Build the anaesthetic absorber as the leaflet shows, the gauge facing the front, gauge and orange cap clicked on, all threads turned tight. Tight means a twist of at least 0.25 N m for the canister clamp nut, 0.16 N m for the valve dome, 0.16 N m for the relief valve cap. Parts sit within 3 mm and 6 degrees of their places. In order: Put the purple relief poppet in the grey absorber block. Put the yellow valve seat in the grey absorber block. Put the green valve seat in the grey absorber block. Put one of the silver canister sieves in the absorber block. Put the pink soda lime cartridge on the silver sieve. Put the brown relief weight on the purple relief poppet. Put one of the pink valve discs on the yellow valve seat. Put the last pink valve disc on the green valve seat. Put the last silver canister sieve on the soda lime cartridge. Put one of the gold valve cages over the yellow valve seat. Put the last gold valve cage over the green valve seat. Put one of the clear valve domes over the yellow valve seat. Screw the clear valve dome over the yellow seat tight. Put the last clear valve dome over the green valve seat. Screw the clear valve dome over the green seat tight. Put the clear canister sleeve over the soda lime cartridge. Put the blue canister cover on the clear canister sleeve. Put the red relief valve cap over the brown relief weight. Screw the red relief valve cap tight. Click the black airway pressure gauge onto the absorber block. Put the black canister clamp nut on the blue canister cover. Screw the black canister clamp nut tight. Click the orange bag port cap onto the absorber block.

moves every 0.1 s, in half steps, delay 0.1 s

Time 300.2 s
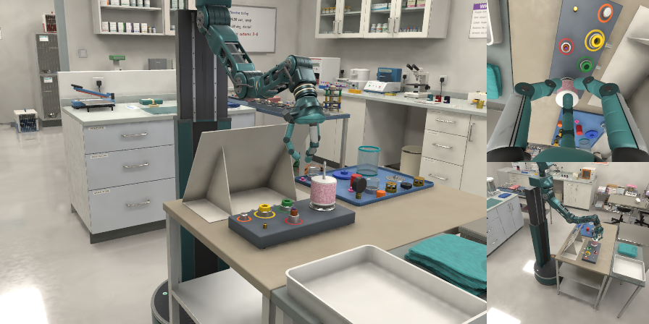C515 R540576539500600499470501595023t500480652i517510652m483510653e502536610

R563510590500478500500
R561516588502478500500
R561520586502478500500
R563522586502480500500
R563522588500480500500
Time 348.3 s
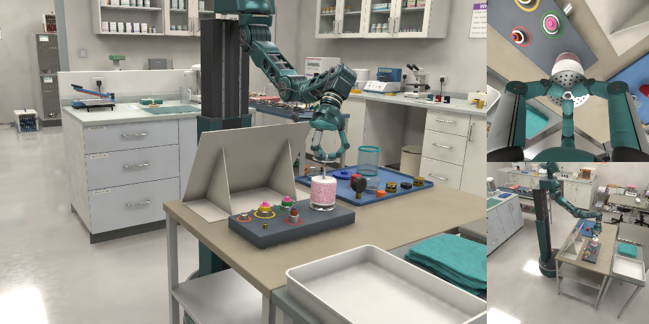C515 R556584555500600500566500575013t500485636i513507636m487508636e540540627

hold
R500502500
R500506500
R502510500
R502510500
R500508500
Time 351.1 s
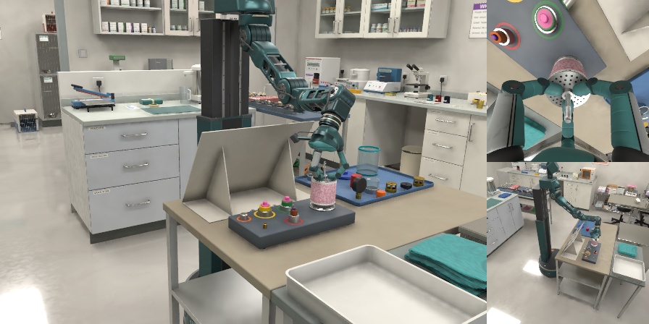C515 R556599555500600500566500575021t500480636i516509635m483510636e540542628

Rt500498501i502501501m498501501
Rt500493507i507504507m493504507
Rt500475516i522513516m478513516
Rt500457518i539523518m461522518
Rt500448512i549528512m452528512
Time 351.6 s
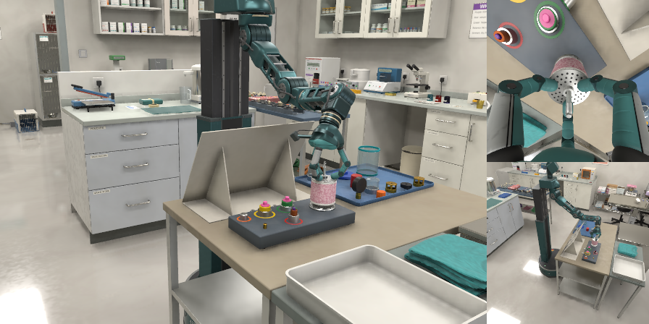C515 R556597554500600498566501575044t500469645i525515644m473515645e540542628

Rt500456503i540523505m463522504
Rt500476498i536521502m479512497
Ri516509497
Ri506504498
Ri503502499m498501500
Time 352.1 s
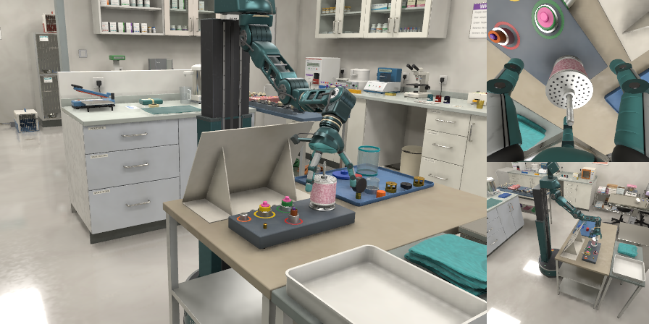C515 R556600555500600500566500575148t500416653i570540653m429541653e540542628

hold
R500492498
R500484496
R500474498
R500466502
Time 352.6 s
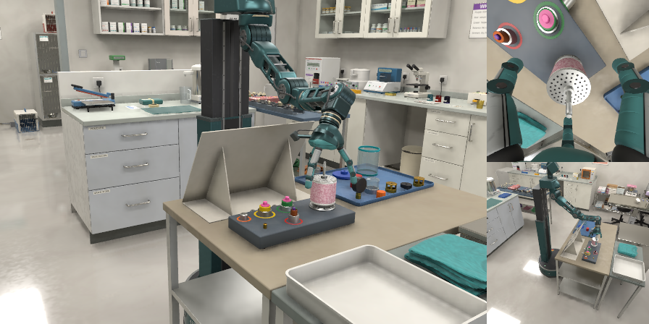C515 R556597555500600500566500575148t500415653i573542652m427542653e540542628

R500458502
R500452502
R500448500
R502450500
R504454502
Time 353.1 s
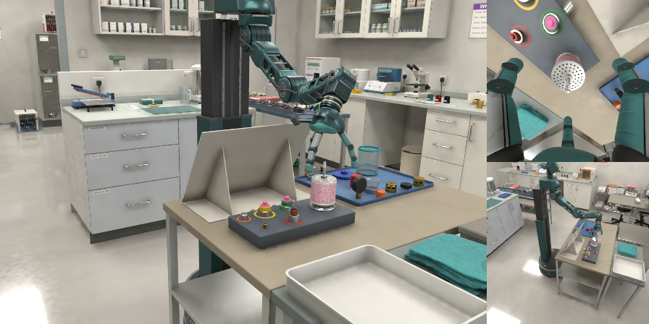C515 R556585555500600499566500575148t500415653i573542652m427542653e540541627

R506460506500498500500
R511468511500494500500
R519478517502492500500t500503500i497498500m503498500
R527490524502490500500t500509500i493496500m507496500
R534498528500490500500t500512500i490494500m510494500
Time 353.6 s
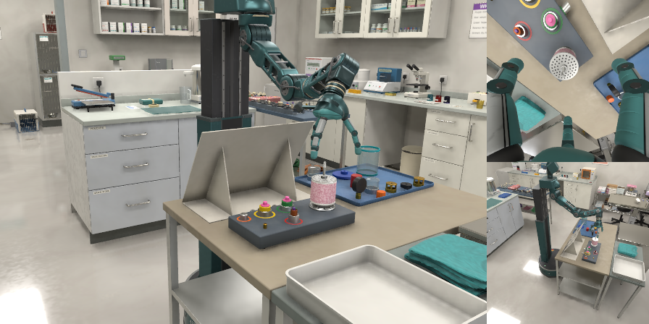C515 R559576558500600500563500578148t500417653i571541653m429541653e542539627

R540506534500486500500t500511500i490494500m509495500
R544512539500484500500t500508500i490494500m509495500
R546518541500484500500t500505500i490494500m509495500
R548522541500484500500t500505500i490494500m509495500
R548522541500484500500t500505500i490494500m509495500
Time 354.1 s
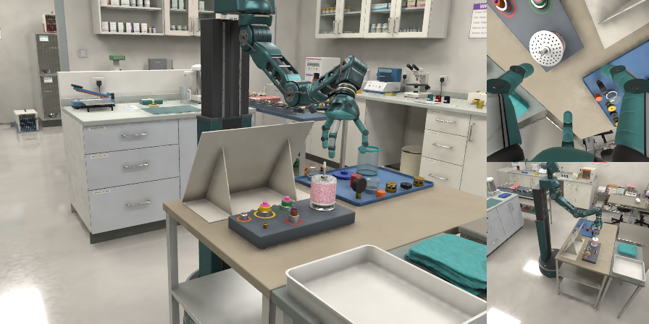C515 R571579568500600500551500586115t500432653i555532653m443533653e546545634

R548522541500484500500t500507500i490494500m509495500
R548524541500484500500t500508500i490494500m509495500
R548524539502484500500t500509500i490494500m510494500
R548522541502484500500t500508500i490494500m510494500
R548522541500484500500t500508500i490494500m510494500
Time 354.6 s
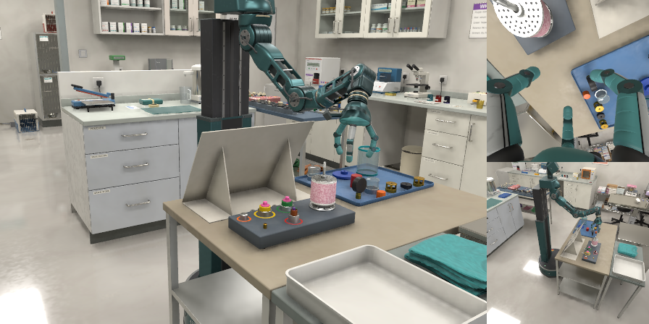C515 R583585578500600500538500592087t500443653i541524653m456525653e551551642

R546522541500484500500t500508500i490494500m510494500
R546522541500484500500t500510500i495497500m510494500
R548522541500482498500t500512500i495497500m505497500
R548522541500482498500t500512500m504497500
R546522541500484500500t500502499i497498499m503498499
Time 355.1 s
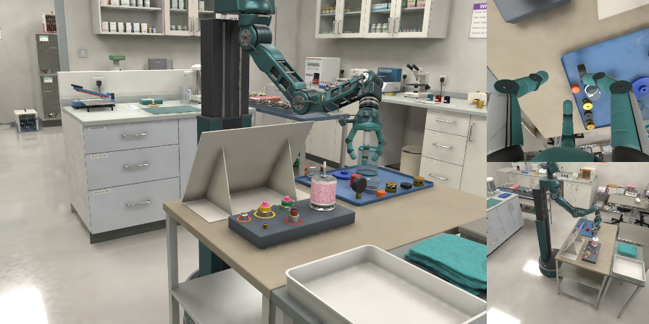C515 R595591588500600500525500597061t500456653i531518653m469518653e555554649

R546522539500484500500t500504499i493496498m508495498
R548522541500484500500t500505500i500500499m501499500
R548522541500484500500t500505499i497499499m503498499
R548522541500484500500t500501500i503502501m497502501
R548522541500484498500t500501500i501501501m499501500
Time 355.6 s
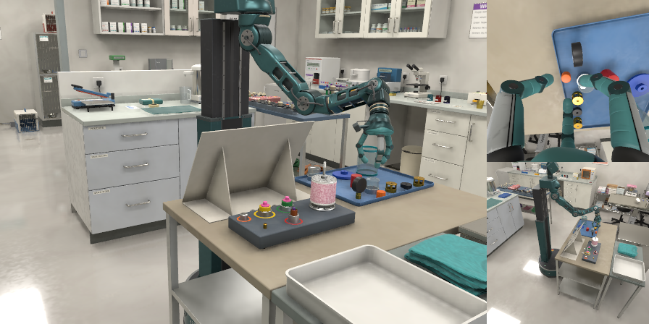C515 R609597600499600500508500600048t500465652i527515651m473515652e559556656

R548522541500484498500i503501501m497502501
R546524541500484500500
R546524539500484500500
R546524539500484500500
R544528537500484498500
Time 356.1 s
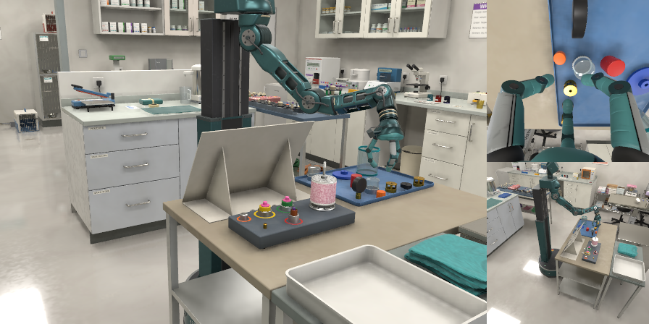C515 R620603610500600500495500600051t500466652i529517652m471517653e564555661

R538530532500486498500
R531532526500490500500
R525532521500492500500
R517530515500494498500
R512528509500496498500
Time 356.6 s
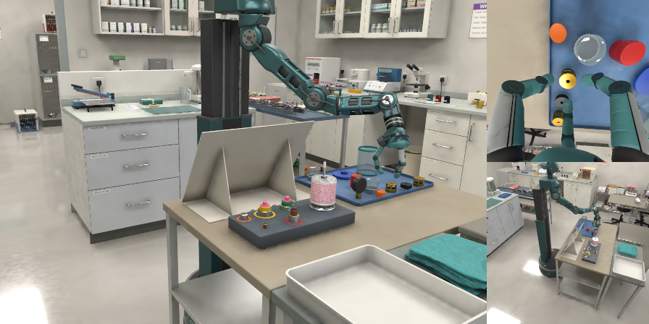C515 R630612618500600500483500599051t500466652i529517652m471517653e568552665

R506524504
R502518502
hold
hold
hold
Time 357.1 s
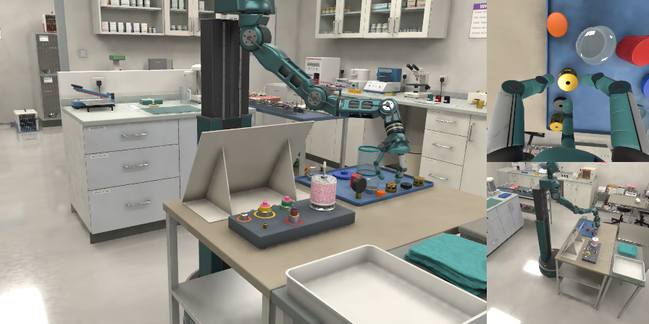C515 R631616619500600500482500598051t500466652i529517652m471517653e569552665

hold
R498506500
R498514500
R500520500
R500520500t500502500i498499500m503498500
R500516500t500508500i493496500m508495500
R500510500t500512500i490494500m511494500
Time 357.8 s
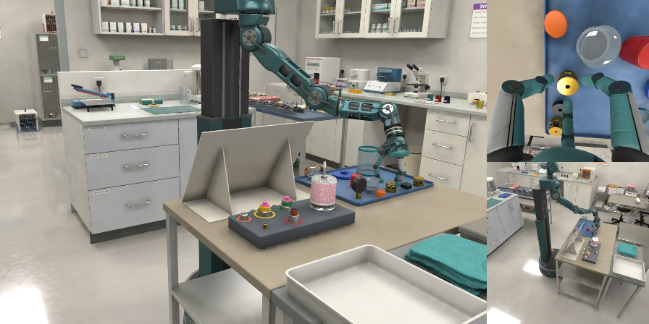C515 R631620619500600500482500598051t500466652i529517652m471517653e569551665

R502504498t500512500i490494500m510494499
Rt500502499i496498499m505497498
Rt500504498i493496497m508496496
Rt500506497i490495495m510494495
Rt500507497m509495496
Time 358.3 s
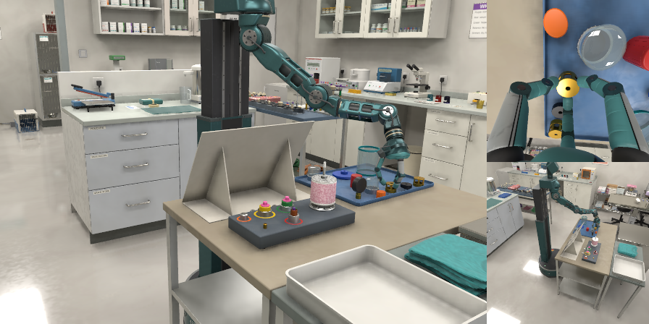C515 R631622619500600500482500598034t500474652i522513653m479512653e570550665

hold
Rm509495496
hold
R500498500
R500488500i491494496m510494496
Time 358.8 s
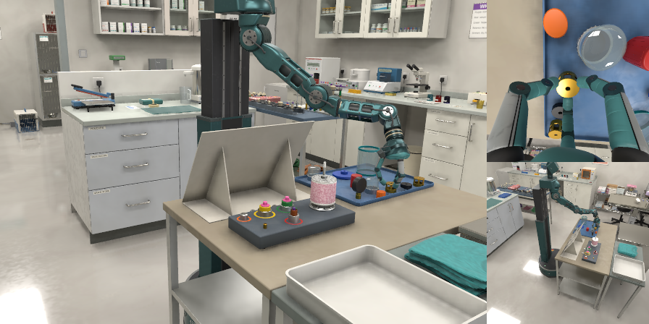C515 R631622619500600500482500598032t500475652i522512652m479512652e570551665

R498474500
R494458498
R486444491
R469432480500504502500
R450428467500508502500
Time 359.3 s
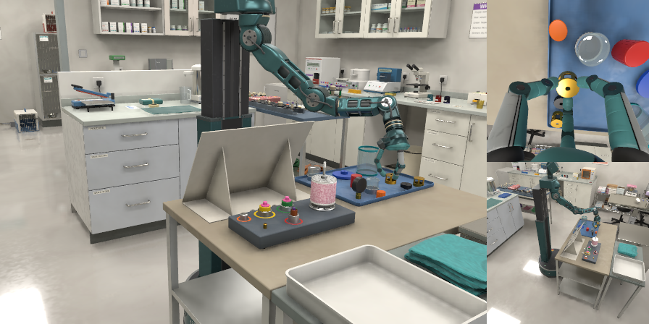C515 R629611618500600500482501598032t500475652i522512652m480512652e567553665

R432438456502512500500
R421448445502512500500
R413462441500514500500
R411472441500514502500t500507497i491493495m509494496
R409478441500514502500
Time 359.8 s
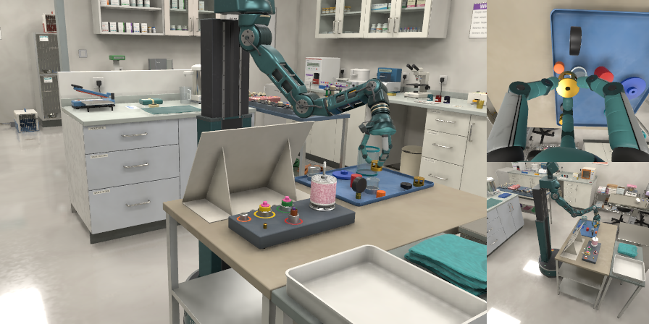C515 R612598606501600500492500600032t500475652i522512652m480512652e558559660

R411480441500514500500
R409482441500514500500i491493496m509494496
R409480439500514502500i491493496m509494496
R409482439500514502500i491493496m509494496
R411482439500514500500i491493496m509494496
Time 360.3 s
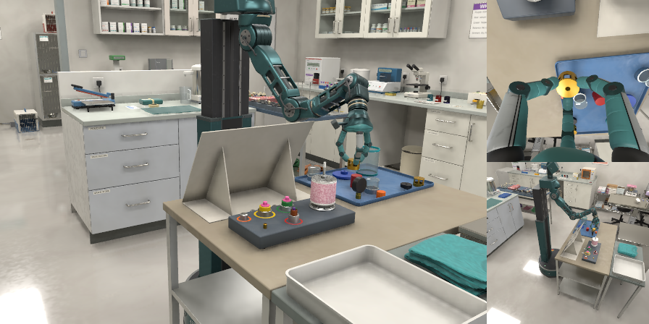C515 R585592589500600500506500600032t500475652i521512652m480512652e548562652

R409482441500514500500i491493496m509494496
R409480441500516502500i491493496m509494496
R409480441500514502500i491493496m509494496
R411480439500514500500i491493496m509494496
R409482439500514500500i491493496m509494496
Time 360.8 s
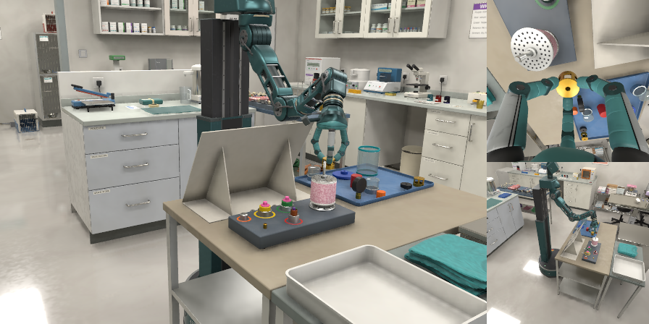C515 R561587573500600500519500598032t500475652i521512652m480512652e538560643

R409482439498514500500i491493496m509494496
R409482441498514500500i491493496m509494496
R411480441500514502500i491493496m509494496
R411484441500514502500i491493496m509494496
R409490439498516500500i491492496m509494496
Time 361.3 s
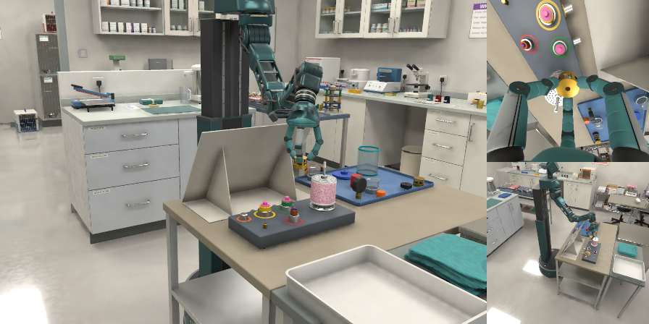C515 R537582556500600501532499595032t500475652i521512652m480512652e528553632

R409502441498516500500i491492496m508494496
R413514443500514500500i491492496m508494496
R429536454500510500500i491492496m508494496
R446552465498508500500i491492496m508494496
R471566480i491492495m508494496
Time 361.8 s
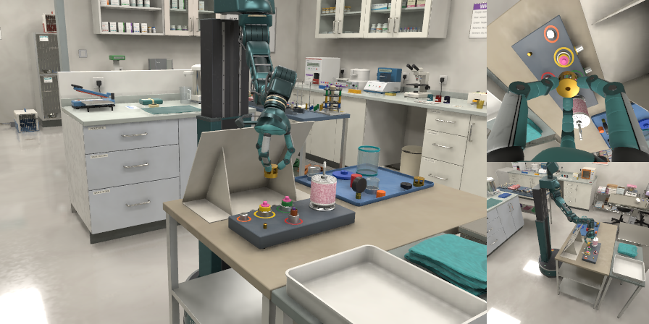C515 R515587542500600501543499590032t500475652i522512652m479512652e517543622

R489568489498502502500i491492495m508494496
R498560498i491492495m508494496
R500542500i492492496m509493496
R502522500i492492496m508493496
Ri492492496m508493496
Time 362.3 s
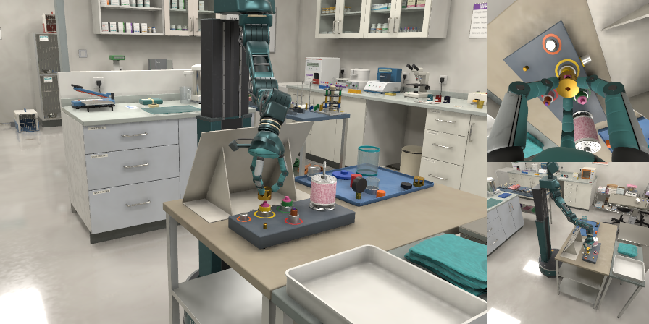C515 R512602540500600500545500589032t500475652i521512652m479512652e515542621

Ri492492496m508493496
Ri492492496m508493496
Ri492492496m508493496
R500506500i492492496m508493496
R502510500i492492496m508493496
R502512500i492492496m508493496
R502512500i492492496m508493496
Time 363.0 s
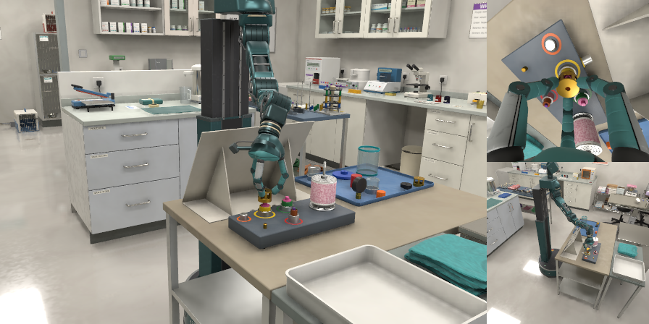C515 R513603540500600500545500589032t500475652i521512652m479512652e515542621

R502514502500498500500i492492496m508493496
R502514502500494500500i492492496m508493496
R500510500500488500500i492492496m508493496
R498504500500486500500i492492496m508493496
R500502500500484500500i492492496m508493496
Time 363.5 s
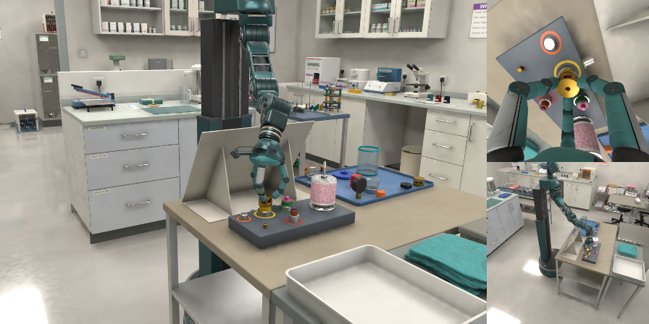C515 R513606540500600500541500591032t500475652i521512652m479512652e515543622

R500504500500484500500i492492496m508493496
R500504500500488500500i492492496m508493496
R500504500500492498500t500508497i492492496m508493496
Ri492492496m508493496
R500502500500498500500i492492496m508493496
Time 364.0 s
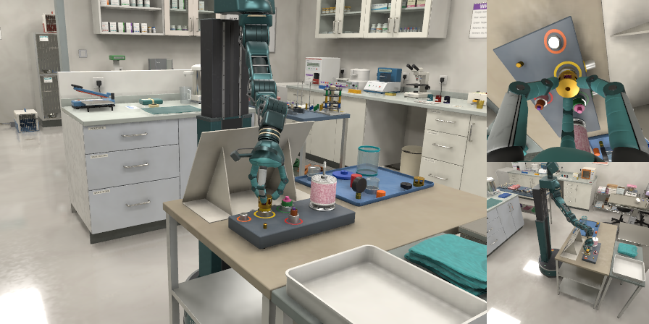C515 R513607540500600500530500596032t500475652i521512652m479512652e514544622

Ri492492496m508493496
Ri492492496m508493496
Ri492492496m508493496
R500504502i492491496m507493496
R500508502i492491496m507493496
R500510500i492491496m507493497
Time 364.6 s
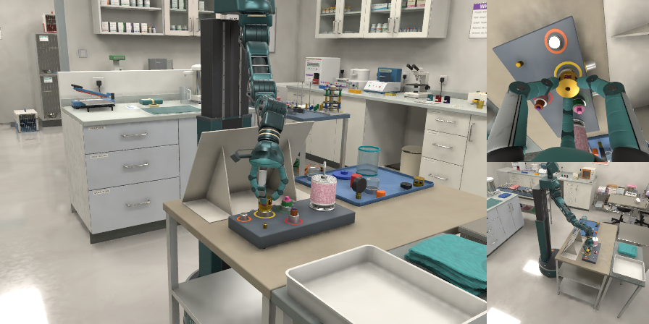C515 R513608540500600500529500596032t500475652i521512652m479512652e514544622

R500506500t500506498i494493497m506495498
Rt500502499i498498499m502498499
R500502500t500499500i501500500m500500499
Rt500498500i501501500m499501500
Rt500498500i501501500m498501500
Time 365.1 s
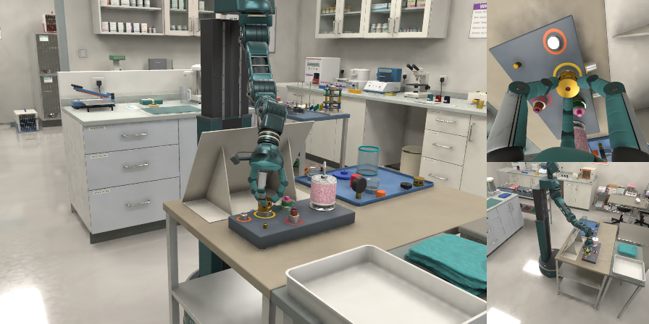C515 R513609540500600500529500596034t500474652i522513652m479512652e514544622

Rt500498500i502501500m498501500
Rt500496500i503502500m496502500
Rt500497500m496502500
Rt500497500i503502500m496502500
hold
hold
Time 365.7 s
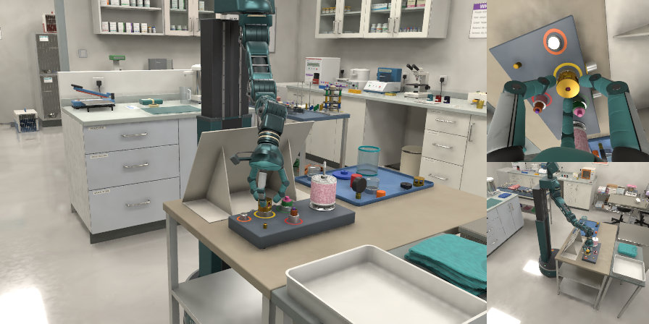C515 R513609540500600500529500596044t500470652i526515652m474515652e514543622

R502494500t500497500i502501500m498501500
R502478500t500497501
R502458502t500498501
R504436504500498500500
R515422511500496500500
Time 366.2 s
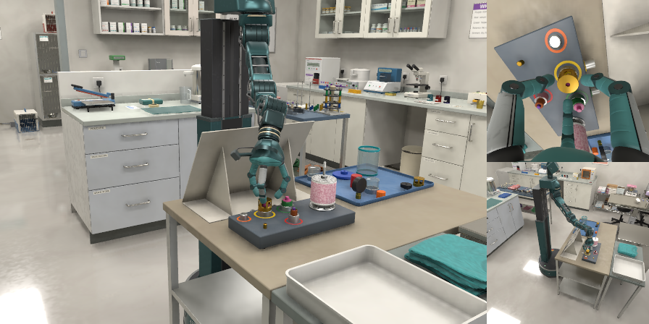C515 R513605540500600500529500596050t500466652i529516652m471516652e514544623

R537418524500490500500
R560428538500486500500
R577444549502482500500
R589460557502478500500
R595474560502476500500
